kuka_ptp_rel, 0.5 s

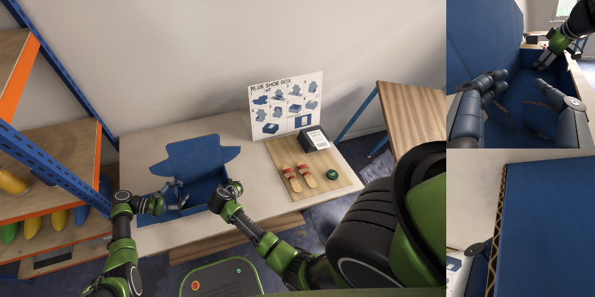R joints -28 -10 92 -51 -79 -41, 474 -147 31, 57 1 -83, -2 100 0, 7, tips 0 -15 143, 12 12 143, -12 7 145. L joints 9 7 61 65 -112 -29, 473 52 102, 33 -93 -18, -94 -31 -14, 41, tips 0 30 145, 12 -29 147, -12 -28 147. Torso joints 714. Base. Head -16 56. Camera 95 -19 928, 54 -16 -83, -28 -96 0

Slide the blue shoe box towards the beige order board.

R: PTP_REL {A1 0.01, A2 -0.16, A3 0.49, A4 0.06, A5 -0.19, A6 -0.28}
R: GRIP(0.1)
R: SET_thumb({thumb_x 0.0, thumb_y 6.2, thumb_z -2.9})
R: SET_index({index_x 0.0, index_y -5.5, index_z -1.3})
R: SET_middle({middle_x 0.0, middle_y -5.3, middle_z -2.4})
L: PTP_REL {A1 -0.10, A2 -0.21, A3 0.73, A4 0.02, A5 -0.24, A6 0.72}
L: GRIP(55.0)
L: SET_thumb({thumb_x 0.0, thumb_y 8.6, thumb_z 1.0})
L: SET_index({index_x 0.0, index_y -8.3, index_z -0.1})
L: SET_middle({middle_x 0.0, middle_y -9.7, middle_z 0.1})
